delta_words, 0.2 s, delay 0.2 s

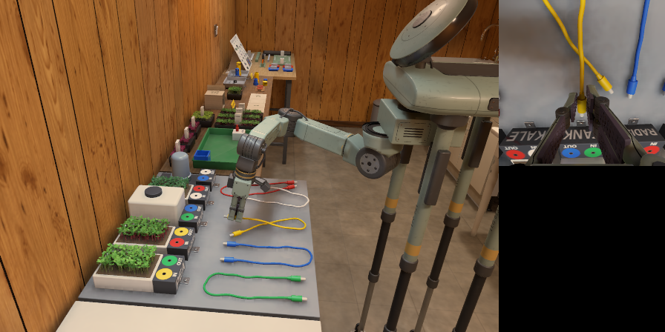R -30 697 1030, -18 98 2, -13 -1 -99, 14. Base. Camera 751, 1 45 89, 100 -2 0

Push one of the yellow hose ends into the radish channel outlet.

R left 9 up 21 near 11 tipnear 6 cw 27 tipleft 4 close 14 B500500500
